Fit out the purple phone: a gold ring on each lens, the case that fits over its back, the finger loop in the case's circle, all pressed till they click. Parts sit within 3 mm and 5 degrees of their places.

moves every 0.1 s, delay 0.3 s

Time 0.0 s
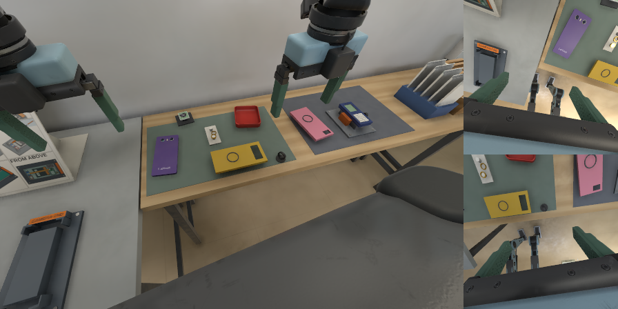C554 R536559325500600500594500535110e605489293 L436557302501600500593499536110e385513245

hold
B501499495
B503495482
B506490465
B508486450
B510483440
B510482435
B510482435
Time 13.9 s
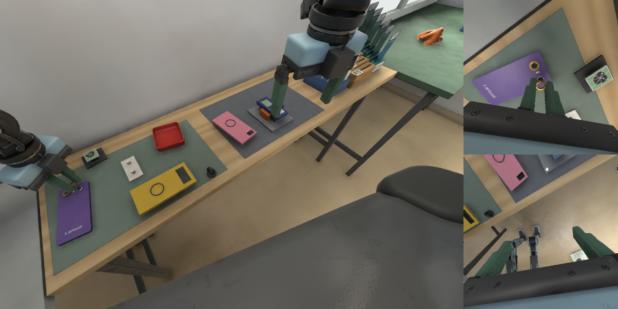C554 R536559325500600500594500535110e605489293 L396607303500600500514500599016e371536232

L500507500
L500508500
L500508500
L500510500
hold
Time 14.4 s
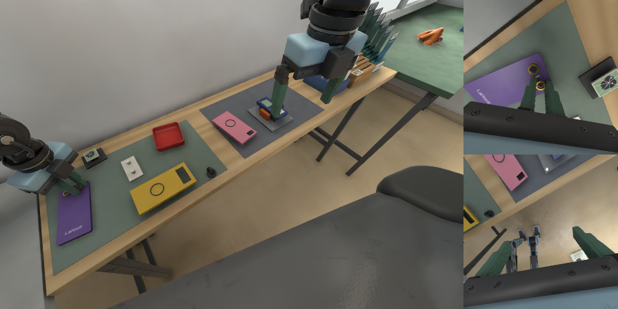C554 R536559325500600500594500535110e605489293 L396612303501600500514500599016e371539233

L500506500
L500502500
L500501500
hold
hold
L500501500500500500510
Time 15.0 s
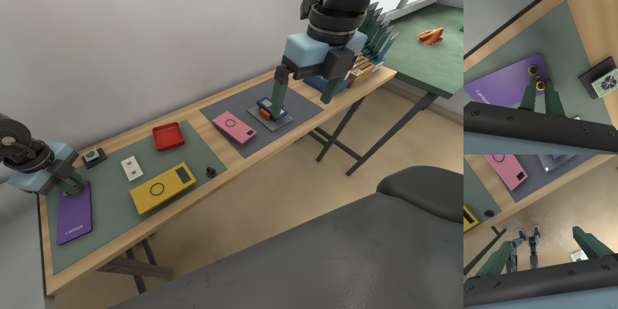C554 R536559325500600500594500535110e604489293 L396612303500600500514500599016e371539233

L500501500500500500507
hold
hold
L500500500
L500499500
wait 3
L500497501
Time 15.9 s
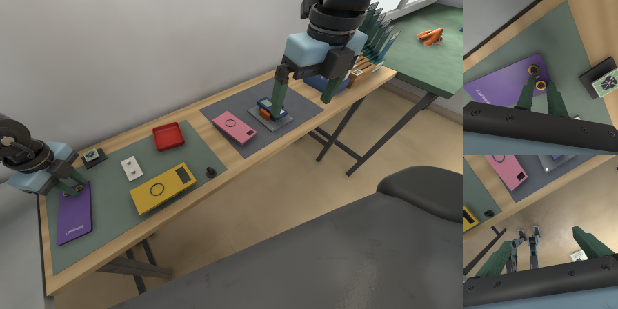C554 R536559325500600500594500535110e605489293 L396612303500600500514500599023e371539233

L501494501
hold
L500499500
hold
hold
L500500500500500500485
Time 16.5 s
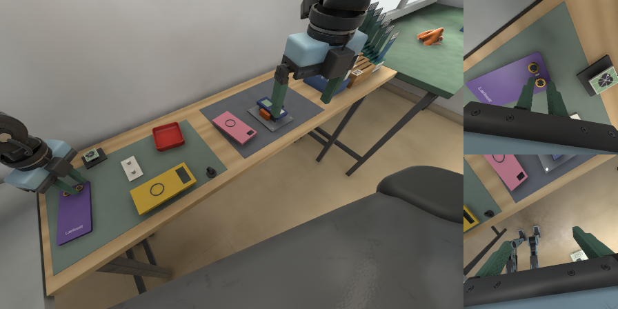C554 R536559325500600500594500535110e605489293 L396610303500600500514500599023e371538233

hold
hold
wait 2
L500502500
L500505500
L500507500
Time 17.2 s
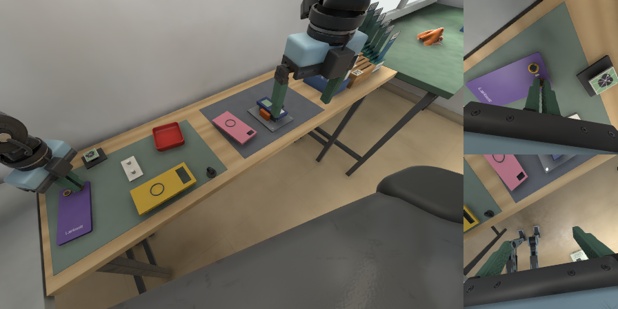C554 R536559325500600500594500535110e605489293 L396610303500600500514500599007e371538233

L500508500
L500510499499500500500
hold
L500505499
L500499499
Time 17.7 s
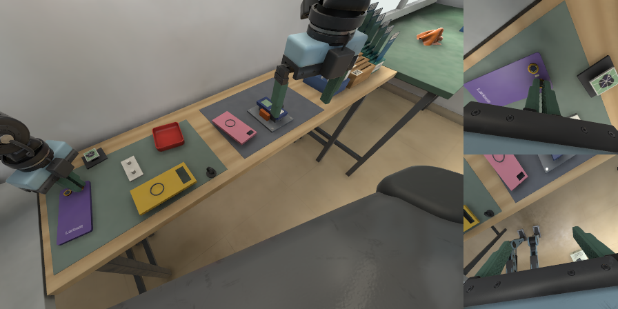C554 R536559325500600500594500535110e604489293 L396611304500600500514500599007e371539233

L500498499
hold
hold
hold
L500494501500500500540
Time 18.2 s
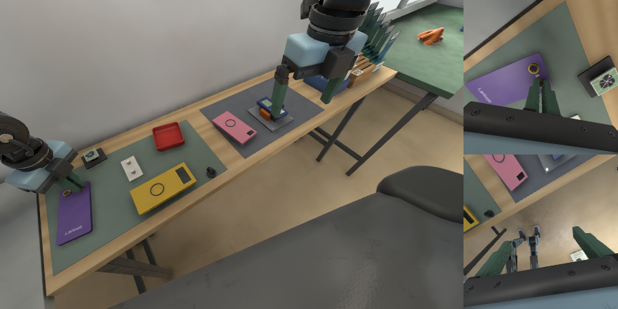C554 R536559325500600500594500535110e605489293 L396610303500600499514501599007e372538233

L501487500500499500540
L506479500500495500540e501487501
L514475499500491500540
L530475500500487500540
L543480500500485500540
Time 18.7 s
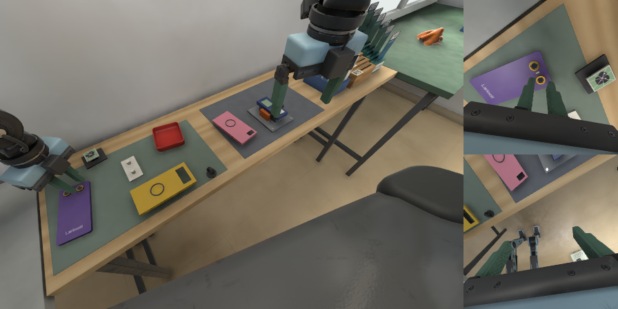C554 R536559325500600500594500535110e605489293 L397606303500600499512501599029e371537233

L550488500500485500529
L552494500500484500500
L552498499500484500500e517493525
L552500499500484500500e520493527
L553503500500484500500e524496529
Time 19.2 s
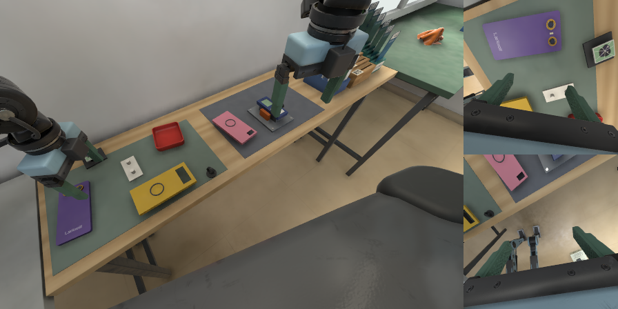C554 R536559325500600500594500535110e605488293 L417596303501600500486500599094e375531238

L552506500500484500500
L546509500501484500500
L537512500501485500500
L523513500500487499500
L511512500500490499500
